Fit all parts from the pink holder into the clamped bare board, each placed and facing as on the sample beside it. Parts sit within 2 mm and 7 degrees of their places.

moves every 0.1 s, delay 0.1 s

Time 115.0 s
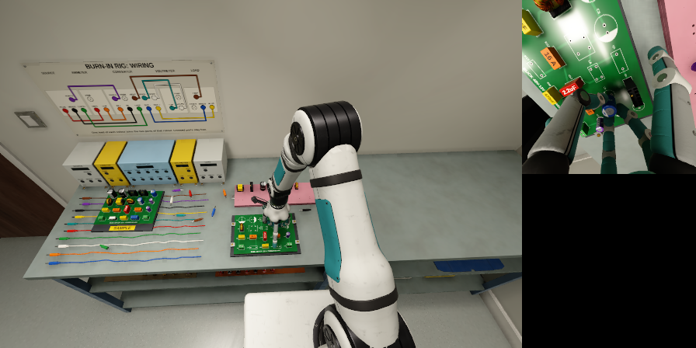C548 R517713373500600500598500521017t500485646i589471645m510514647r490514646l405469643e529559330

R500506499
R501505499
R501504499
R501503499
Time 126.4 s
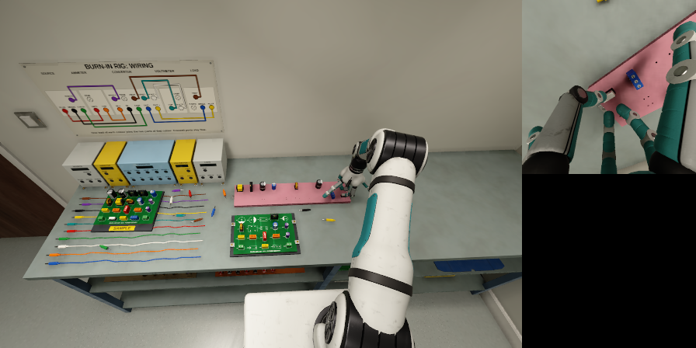C548 R602712415500600500496500600024t500480646i612464629m512516646r488516647l387463629e575584341

R500512498
R500513499
R500511499t500501500m499499500r501499500
R500508499t500504500m497496500r503496500
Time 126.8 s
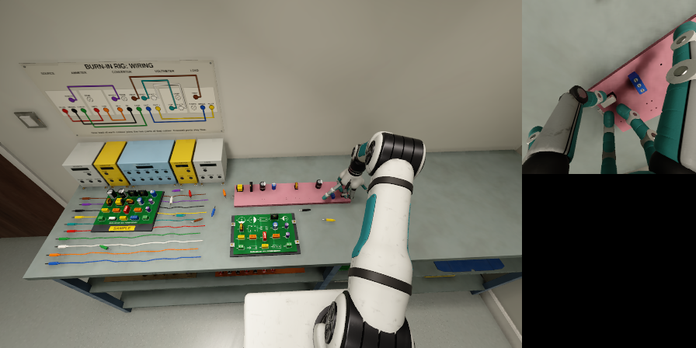C548 R602716415500600500496500600024t500480646i612464629m512516646r488516647l387463629e575587342

R500504499
R500501499t500504500m497496500r503496500
R500500499t500504500m497496500r503496500
Rt500504500m497496500r503496500
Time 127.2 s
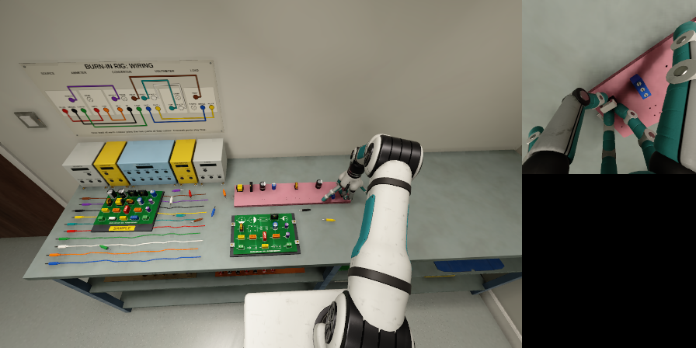C548 R602719415500600500496500600015t500484646i612464629m509513647r491512647l387463629e575589343

R500498499t500504500m497496500r503495500
R500493499t500502499m499498499r502498499
R499487498t500506496i498500502m497495496r504495496l503501503
R496480497t500511493i496501504m494492494r506492493l506502505
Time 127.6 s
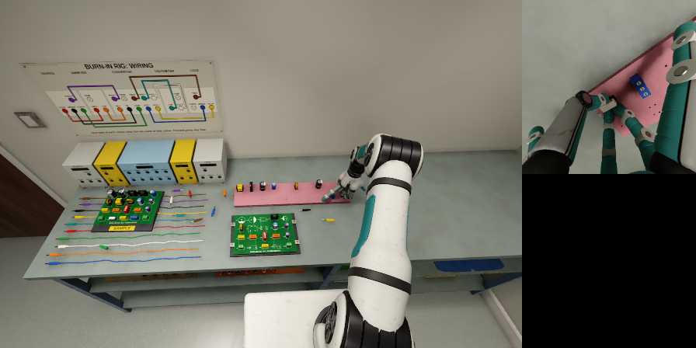C548 R602718415500600500496500600010t500486647i612464629m508511648r492510648l387463629e575588343

R490476493t500512493i494502505m494492494r506491493
R476480485i494502505r506491494l506502505
R461487477i494502505m494492494l506502505
R451494471i494502505l506502505
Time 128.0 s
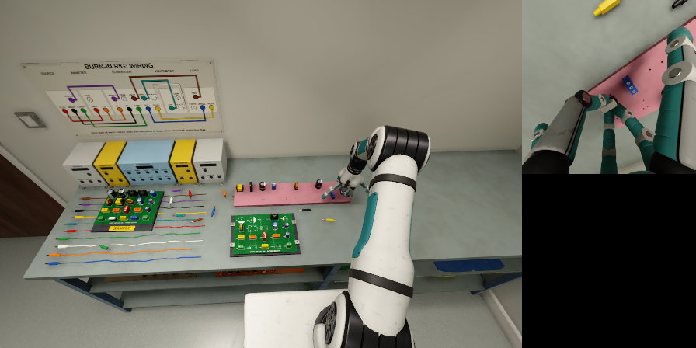C548 R597710412500600500496500600008t500487646i607465634m507510646r493509646l393465634e572578340

R446498467i494502504m495492495l506502504
R444499466i494502504l506502504
R444499466i494502504l506502504
R445499466i493502504l507502504
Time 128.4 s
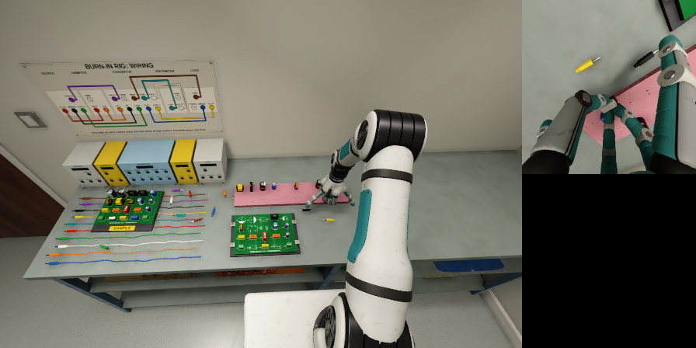C548 R574708398500600500496500600008t500487646i600467639m507510646r493509646l400468640e561566336

R445499466
R445499466i494502503r505491494l503501502
R445499466i494502503l503501501
R446500466
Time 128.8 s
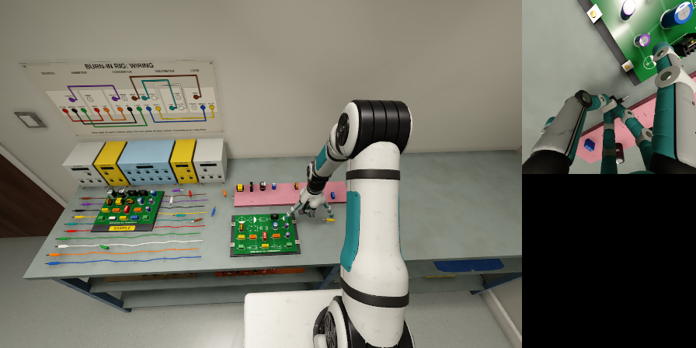C548 R549708384500600500496500600008t500487646i594470643m507510646r493509646l407470643e548558331

R446500466
R445499467l502501501
R445499467
R446499467
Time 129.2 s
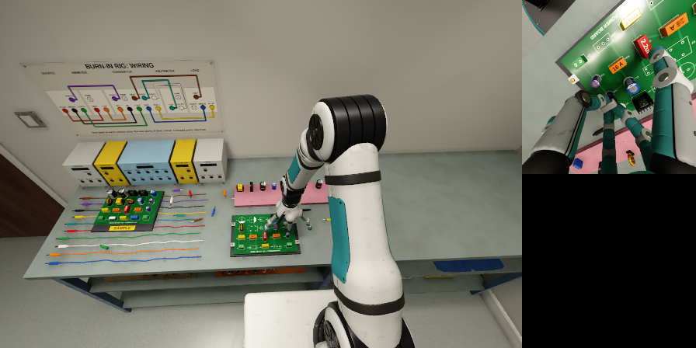C548 R525708369501600500496500600008t500487646i589471645m507510646r493509646l409470644e534554326

R447500467
R451504469
R457509473
R472512482
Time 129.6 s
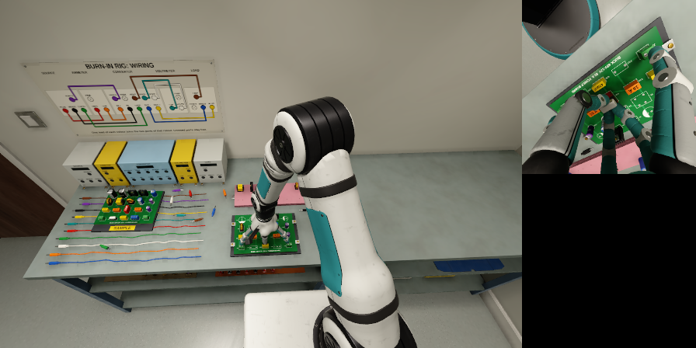C548 R502709356501600500496500600008t500487646i589471645m507510646r493509646l410471645e519552320

R486513491
R496510497
R500506499
R500502500
